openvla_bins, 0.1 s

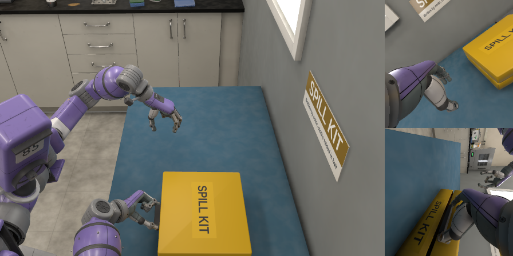R -112 272 1191, 79 47 39, -1 -62 78, 51, tips 16 2 124, 16 91 126, 6 45 62, -10 43 56. L -99 0 1348, 0 78 62, -100 1 -1, 56, tips 15 -11 124, 23 -82 126, 6 -83 125, -10 -40 66. Base. Camera 1838, 0 -78 -62

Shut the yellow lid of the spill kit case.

128 128 128 128 128 128 94 128 128 128 128 128 128 128 128 128 128 128 128 128 128 128 128 128 128 149 128 128 128 128 128 128 128 128 128 128 128 128 128 128 128
